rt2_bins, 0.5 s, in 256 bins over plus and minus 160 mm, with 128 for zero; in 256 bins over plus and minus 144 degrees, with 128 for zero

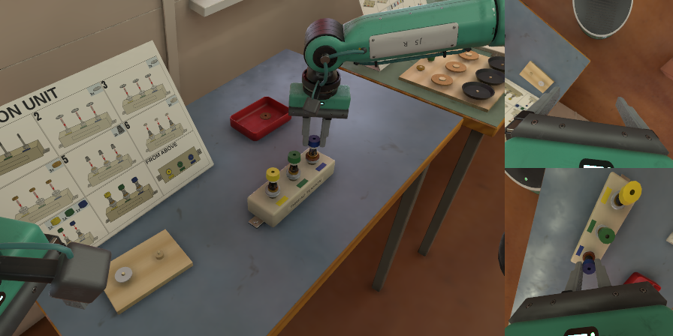R 372 -609 107, 1 0 -100, 99 13 1, 24. L 537 -39 306, 0 0 -100, 0 100 0, 110. Base. Camera 326 34 636, 20 -70 -69, -97 -24 -3

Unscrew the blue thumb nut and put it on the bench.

0 127 128 128 128 128 180 221 128 128 128 128 128 128 0 128 128 128
